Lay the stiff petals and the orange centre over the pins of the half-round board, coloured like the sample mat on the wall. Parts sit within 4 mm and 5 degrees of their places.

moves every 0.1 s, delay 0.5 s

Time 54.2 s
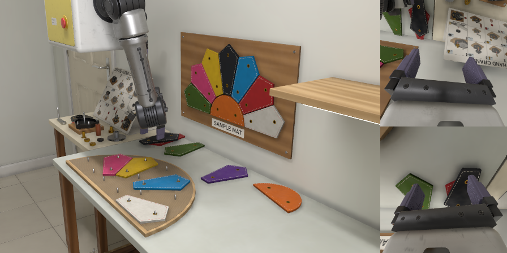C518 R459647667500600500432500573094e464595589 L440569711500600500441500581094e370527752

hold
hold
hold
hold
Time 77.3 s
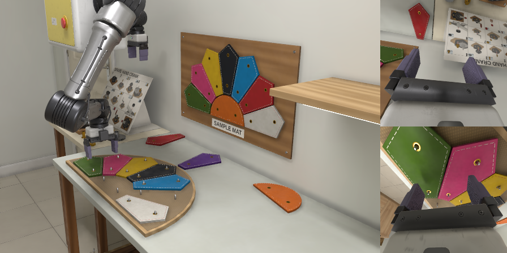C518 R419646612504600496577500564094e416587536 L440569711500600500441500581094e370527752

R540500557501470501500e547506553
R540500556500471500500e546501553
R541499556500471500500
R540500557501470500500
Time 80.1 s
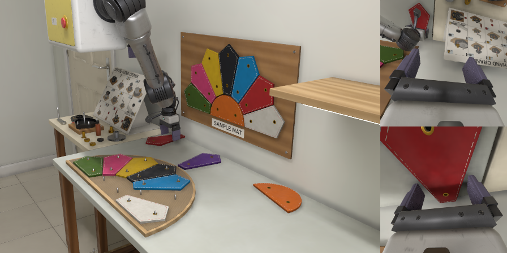C518 R477659693506600504444500583094e471582615 L440569711500600500441500581094e370527752

hold
hold
hold
hold
hold
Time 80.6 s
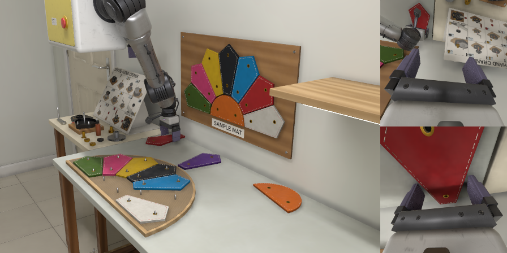C518 R477660693505600504444500583094e472582615 L440569711500600500441500581094e370527752

hold
hold
R500497500
R500492499
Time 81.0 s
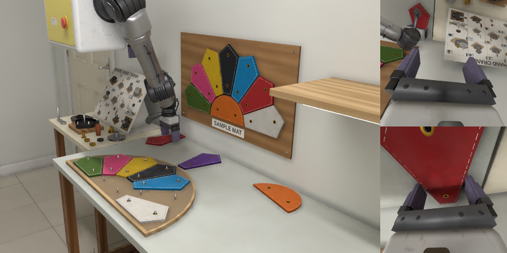C518 R477660693506600504444500583085e472582615 L440569711500600500441500581094e370527752

R500484495499498500500
R499476489499495500500
R498472473499488500500
R497473456499481500500
R496481440498475500500e528513438
R495489432498471501500e530508435
R495496428497469501500e529503434
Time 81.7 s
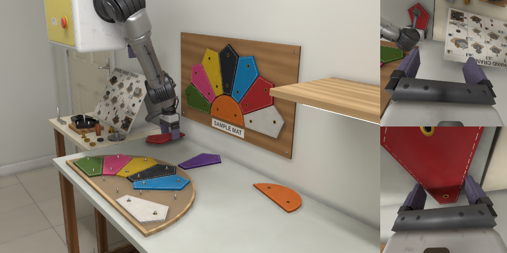C518 R477655691506600504443500582085e474584610 L440569711500600500441500581094e370527752

R494500428498469501500e527497436
R494501428498469501500
R495501429498468501500
R495501429499468501500
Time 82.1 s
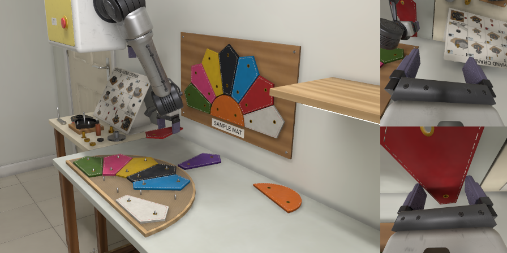C518 R476645673505600504422501563085e484590586 L440569711500600500441500581094e370527752

R495501428499469501500
R495501428499469501500
R495500429499469501500
R495500430499469501500
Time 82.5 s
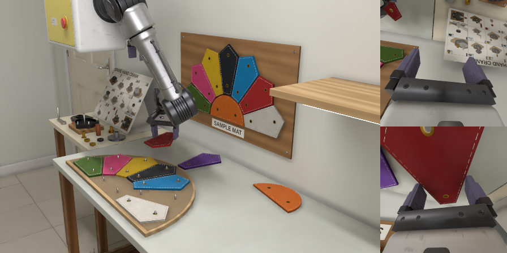C518 R473644643502600504403501523085e495587561 L440569711500600500441500581094e370527752

R495500430500469501500
R495500430500470502500
R495500429500470501500
R495500430500470501500
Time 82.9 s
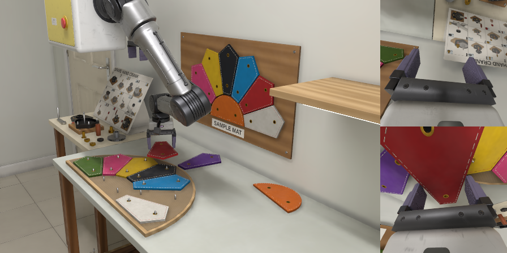C518 R471644614500600503402501478085e503576537 L440569711500600500441500581094e370527752

R495502431501470501500
R495506434501471502500
R496509439501473501500
R497510452501479501500
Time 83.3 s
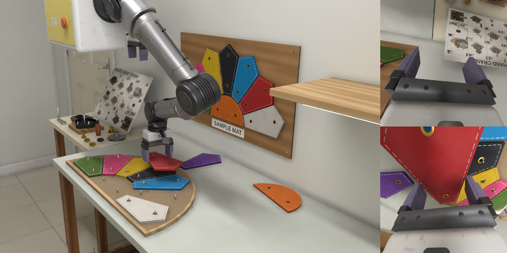C518 R469644585497600502421499438085e507561517 L440569711500600500441500581094e370527752

R497510465500485501500
R499507480500491500500
R500504491500496500500e502498501
R500501497500499500500
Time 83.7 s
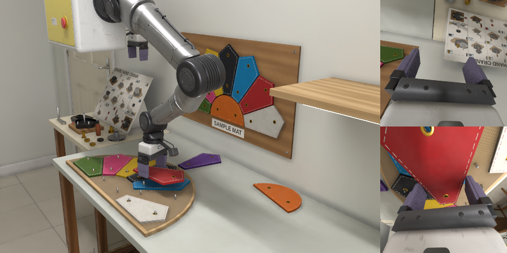C518 R467646556494600502454499411085e507546504 L440569711500600500441500581094e370527752

hold
hold
R499500500
hold
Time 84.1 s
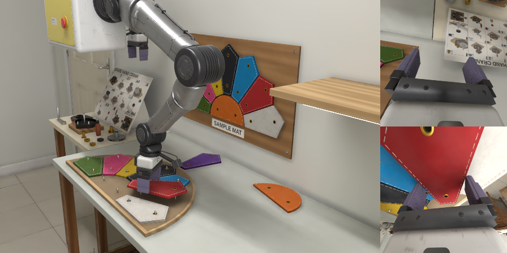C518 R466649544493600502473500404085e506542502 L440569711500600500441500581094e370527752

hold
hold
R501501500500499500500
R501503500
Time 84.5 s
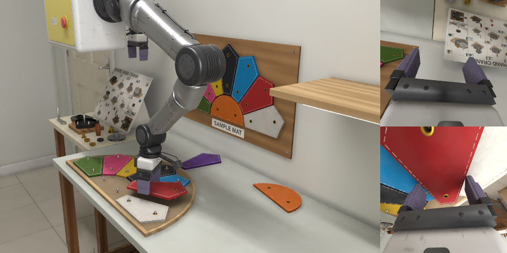C518 R466649543493600501473500404085e506542502 L440569711500600500441500581094e370527752

R501505500
R501506500
R500506500
R500506500
R500507500
R500507500
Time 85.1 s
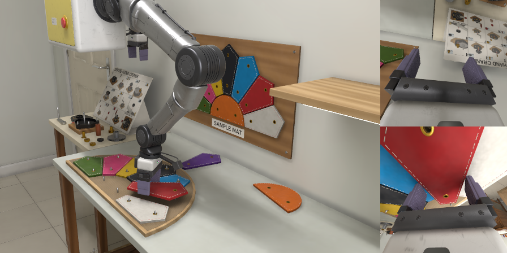C518 R467650543493600501474500403085e506543503 L440569711500600500441500581094e370527752

R500505500
R500503500
hold
R500501500
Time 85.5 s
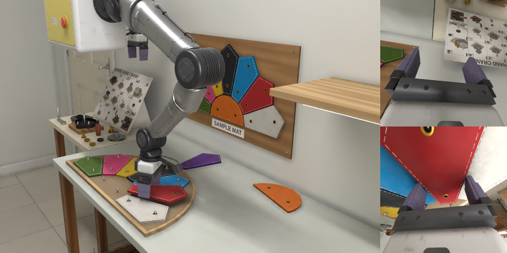C518 R467653543493600501474500404085e506545503 L440569711500600500441500581094e370527752

hold
hold
R500500500500500500510
hold
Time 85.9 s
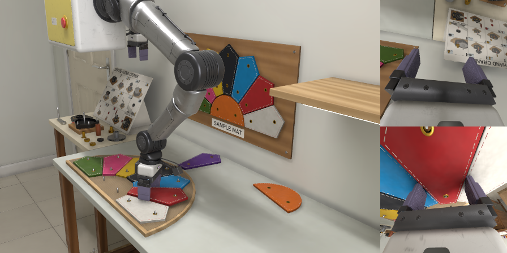C518 R467655543493600501474500404085e506546504 L440569711500600500441500581094e370527752

hold
hold
hold
hold
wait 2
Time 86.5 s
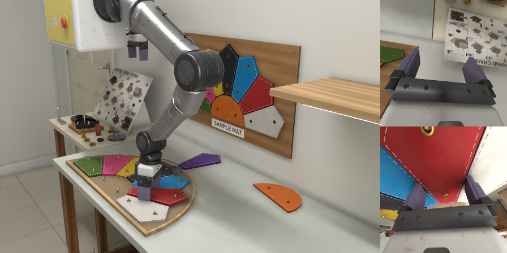C518 R467655543493600501474500404086e506546504 L440569711500600500441500581094e370527752

R500497500
R501494500
R505488500500501500500
R511484499500503500500
R526482498500508499500
R541484496499513499500
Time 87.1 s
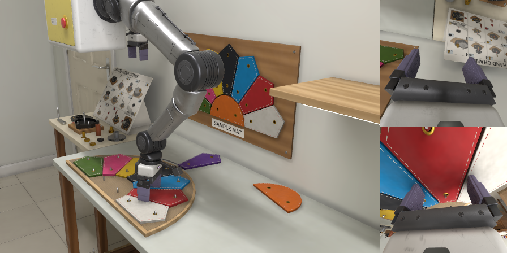C518 R466655543493600502474500404094e506546504 L440569711500600500441500581094e370527752

R556490495499517499500
R563495494499519500500
R566498494499521499500
R567499494498521499500
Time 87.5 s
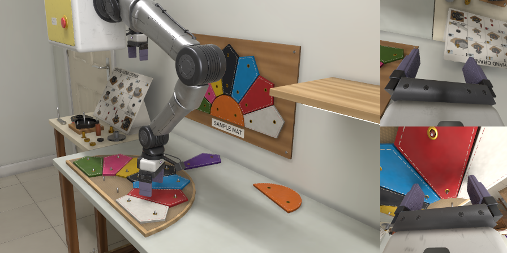C518 R472649543494600502469500405094e507540501 L440569711500600500441500581094e370527752

R566500494499521499500
R567500494499521499500
R566500493499521499500
R566500494499520499500
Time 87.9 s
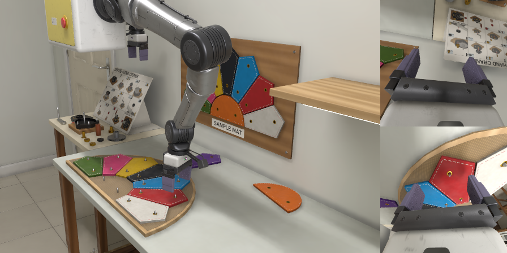C518 R493646541495600502448499415094e510531500 L440569711500600500441500581094e370527752

R566500494499520499500
R566500494499521499500
R566500495499521499500
R566502494499521499500
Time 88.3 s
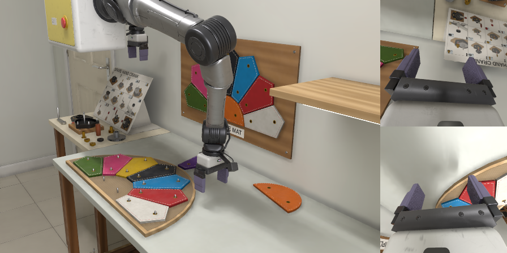C518 R524646538497600501422498437094e514527502 L440569711500600500441500581094e370527752

R562507494499520499500e514523529
R557512495500518498500e514529535
R545514497500514498500
R533514497499510499500
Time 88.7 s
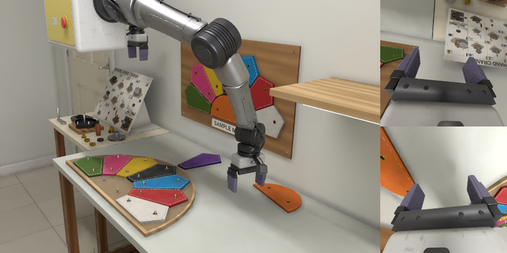C518 R548646536498600501409498459094e517529505 L440569711500600500441500581094e370527752

R518510497499506500500
R509506499499503500500
hold
hold
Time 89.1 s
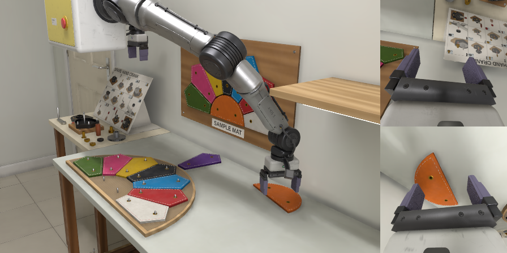C518 R576649533500600501401500487094e523542521 L440569711500600500441500581094e370527752

hold
hold
hold
R499504499
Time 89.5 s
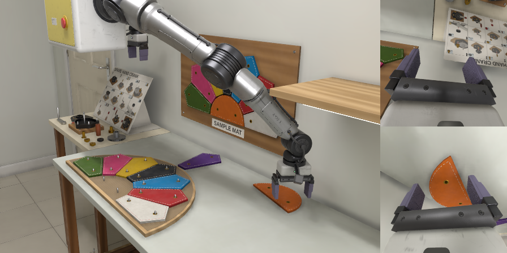C518 R581652533500600500400500493094e524548528 L440569711500600500441500581094e370527752

R499508498
R499514499
R500517500
R500516501
R500511500500501499500
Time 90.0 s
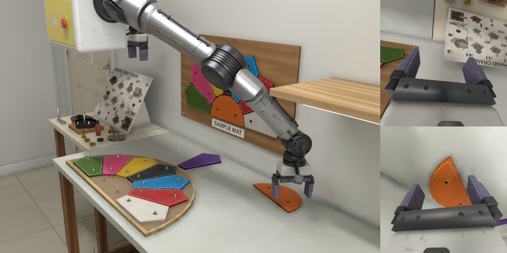C518 R581653533500600500400500493094e523548528 L440569711500600500441500581094e370527752

hold
R500501499500500500500
R500500500
hold
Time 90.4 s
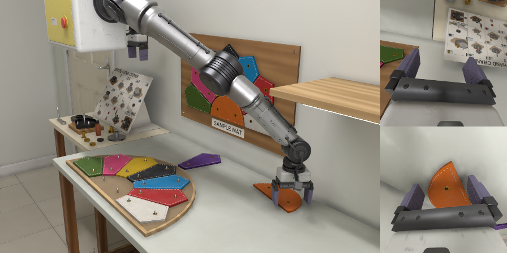C518 R581658532500600500400500493094e522554532 L440569711500600500441500581094e370527752

hold
R500500500500500500479
hold
hold
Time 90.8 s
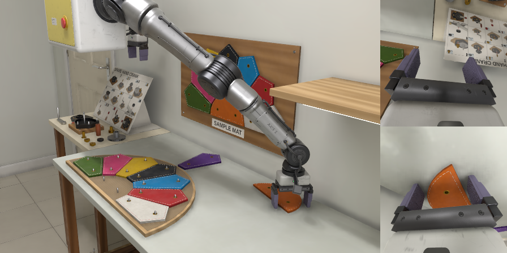C518 R580660532500600500400500493094e521557536 L440569711500600500441500581094e370527752

R500500500
hold
hold
hold
hold
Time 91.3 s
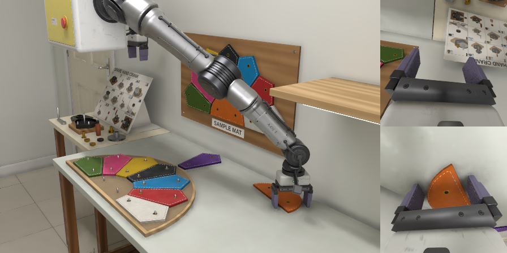C518 R580660532500600500400500493086e521557536 L440569711500600500441500581094e370527752

R500497500
R500492500
R497483500
R490475500
R476473501500499500500
R463475503500498500500
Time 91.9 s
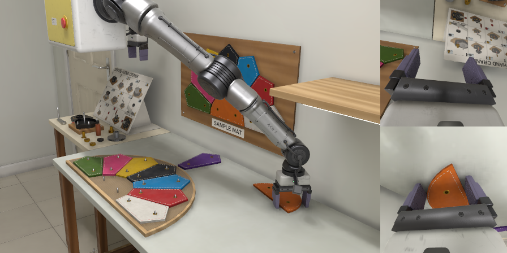C518 R580660532500600500400500493085e522557536 L440569711500600500441500581094e370527752

R450481506501497500500e493460462
R438487507501497501500e491466468
R429493508501497501500
R426498508500497501500
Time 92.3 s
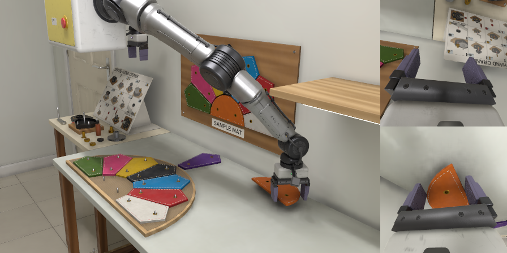C518 R576651532501600499400501493085e522544522 L440569711500600500441500581094e370527752

R426500508500497501500
R426501508500496501500
R427500508501496500500
R427500508501497500500
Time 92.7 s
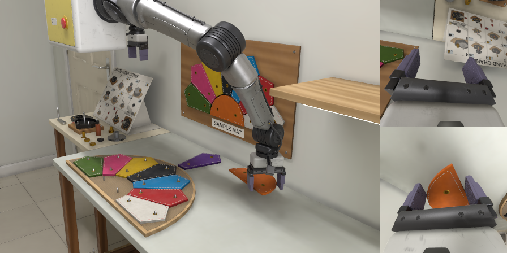C518 R556645535501600500401501489085e520532510 L440569711500600500441500581094e370527752

R428500508500497500500
R428501508500496500500
R428501508500496501500
R428501507500497501500
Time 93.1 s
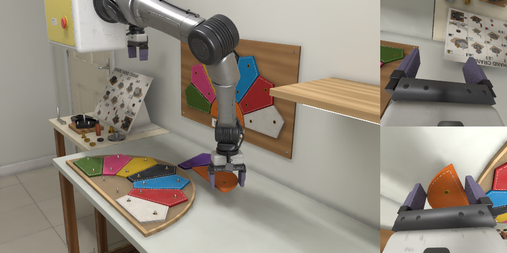C518 R526645538501600500401500484085e515527502 L440569711500600500441500581094e370527752

R428501507500497500500
R428501507500497500500
R430504508501496500500e484538508
R434508507501496500500
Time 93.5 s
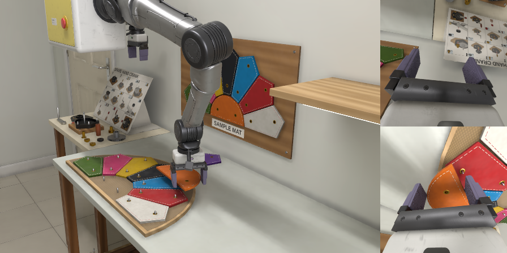C518 R492645542501600500402501478085e510531499 L440569711500600500441500581094e370527752

R444510507
R456510504499498501500
R472509502
R486505501500499500500
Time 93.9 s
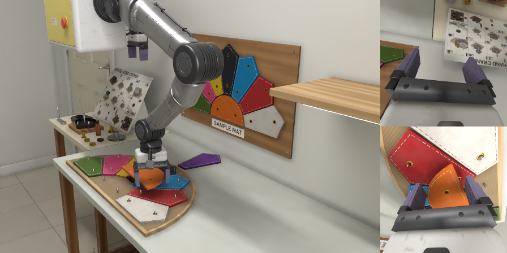C518 R462646544501600500403501474085e504545501 L440569711500600500441500581094e370527752

R494502501
hold
hold
hold
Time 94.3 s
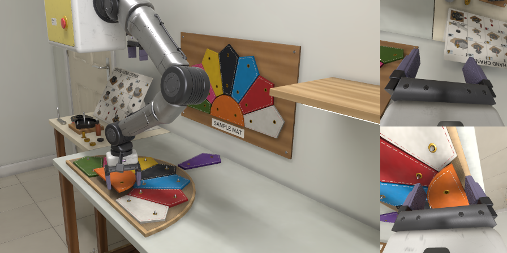C518 R444650546500600500404500471085e497556504 L440569711500600500441500581094e370527752

hold
hold
R501502499
R501503499
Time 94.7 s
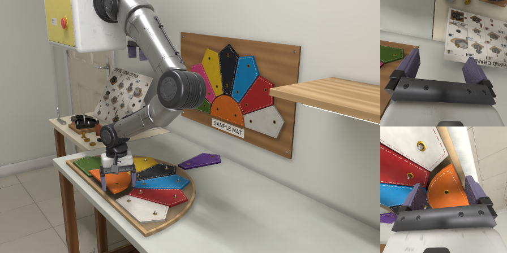C518 R441651547500600500404501471085e495559505 L440569711500600500441500581094e370527752

R500505499
R500506500
R500507500
R500507500
R500506499
R500504499
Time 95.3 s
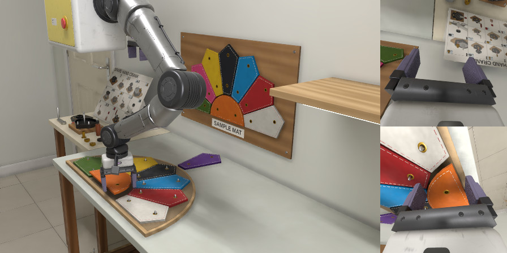C518 R442652546501600500404501471085e494560505 L440569711500600500441500581094e370527752

R500502500
hold
hold
hold
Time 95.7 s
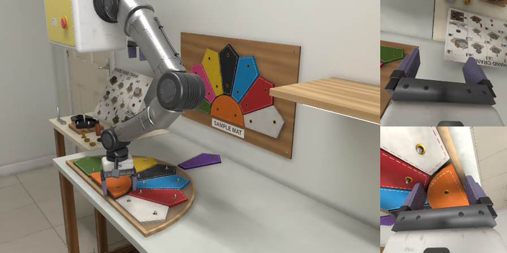C518 R442654546500600500404501471085e494561506 L440569711500600500441500581094e370527752

R500500500500500500510
hold
hold
hold
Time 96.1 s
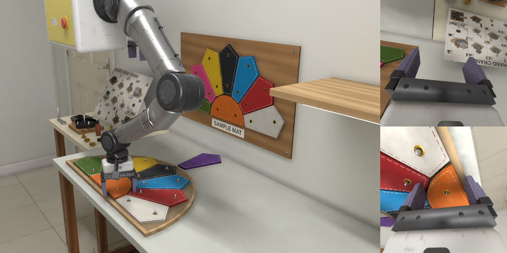C518 R442655546500600500404501471085e494561506 L440569711500600500441500581094e370527752

hold
hold
R500497500
R501492499
R504482498
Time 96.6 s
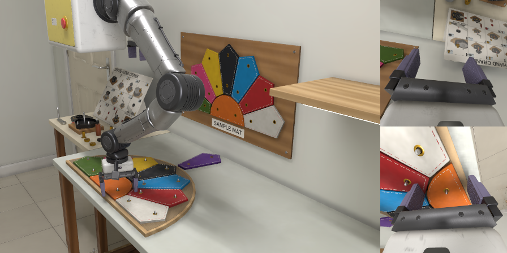C518 R441655546500600500404501471094e494561506 L440569711500600500441500581094e370527752

R509473495
R521468489
R532467483
R541469479
R542473478500500501500
R536481481
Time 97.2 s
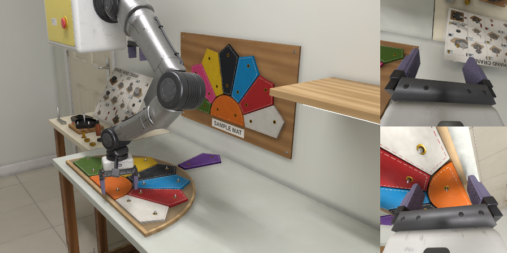C518 R442650546500600500404500471094e496556503 L440569711500600500441500581094e370527752

R527490486
R516497492
R508499496
R503500498
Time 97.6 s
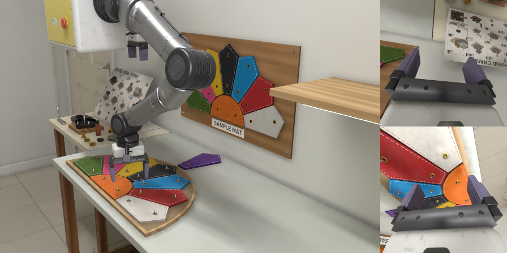C518 R456637539500600500404500471094e503536496 L440569711500600500441500581094e370527752

hold
hold
hold
hold
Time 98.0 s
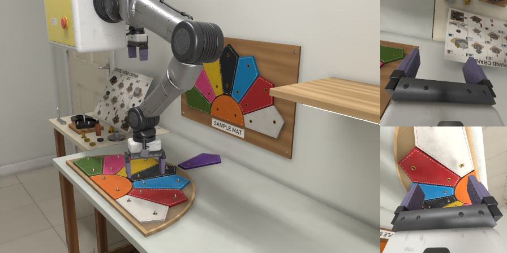C518 R466633534500600500404500471094e505526493 L440569711500600500441500581094e370527752

hold
hold
hold
hold
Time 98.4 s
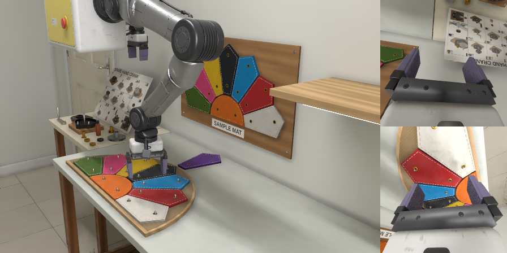C518 R467633533500600500404500471094e505526493 L440569711500600500441500581094e370527752

hold
hold
hold
hold
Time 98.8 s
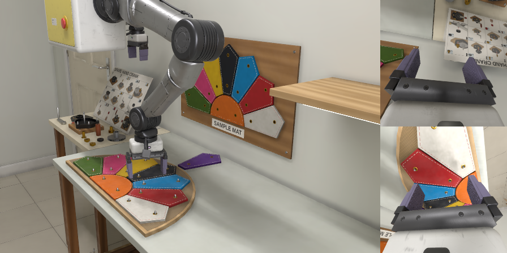C518 R466633533500600500404500471094e505526493 L440569711500600500441500581094e370527752

hold
hold
hold
hold
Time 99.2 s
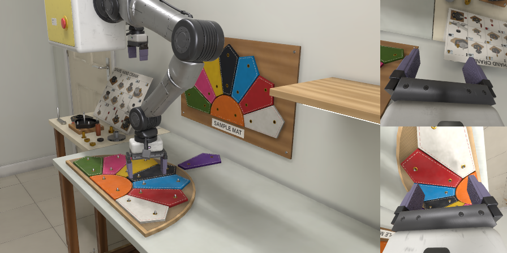C518 R466633533500600500404500471094e505526493 L440569711500600500441500581094e370527752

done
